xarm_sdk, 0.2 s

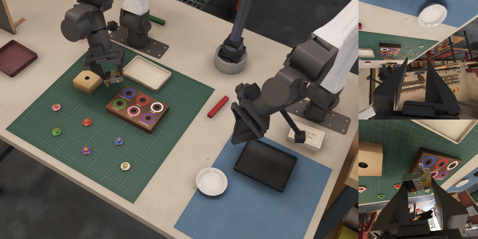R 284 -247 81, 28 40 -87, -52 83 21, 49. L 354 148 151, 33 -63 -71, 95 21 25, 41. Camera 930 248 963, -55 -24 -80, -46 89 5
right.set_servo_cartesian([284.4, -247.1, 81.3, 166.3, 26.4, -153.8])
right.set_gripper_position(558)
left.set_servo_cartesian([353.5, 147.7, 151.4, 160.6, 41.3, 89.4])
left.set_gripper_position(461)

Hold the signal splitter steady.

right.set_servo_cartesian([282.5, -219.1, 83.6, 165.7, 28.7, -146.5])
right.set_gripper_position(503)
left.set_servo_cartesian([348.3, 136.0, 153.1, 154.9, 42.5, 78.8])
